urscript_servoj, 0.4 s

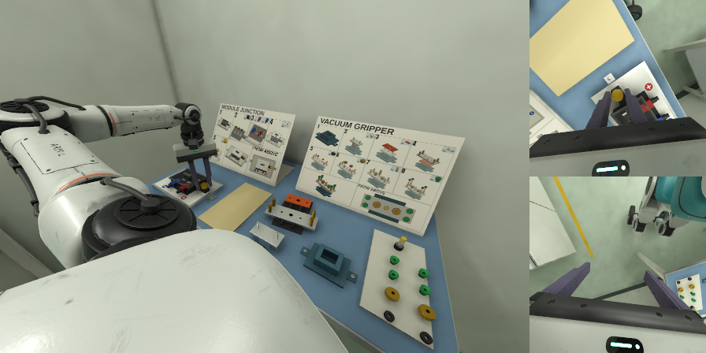R joints -1 130 27 114 -43 93 -144, 321 -310 257, 0 0 -100, 0 100 0, 128. L joints 67 125 -77 94 -78 83 -117, 153 671 52, 0 0 -100, -100 -4 0, 33. Torso joints 334. Base. Head 63 33. Camera 111 79 443, 38 75 -55, 89 -46 0
servoj([-0.0092, 2.2677, 0.4788, 1.9880, -0.7564, 1.6258, -2.5198]) # right
rq_move(0) # right
servoj([1.1749, 2.1766, -1.3521, 1.6493, -1.3572, 1.4441, -2.0496]) # left
rq_move(188) # left
set_torso([0.334])
set_base([0.000, 0.000, 0.0000])
set_head([1.0976, 0.5780])

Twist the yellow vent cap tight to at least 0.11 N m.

servoj([1.0968, 2.1848, -1.3321, 1.6470, -1.3135, 1.4007, -1.1611]) # left
set_base([0.000, 0.000, 0.0002])
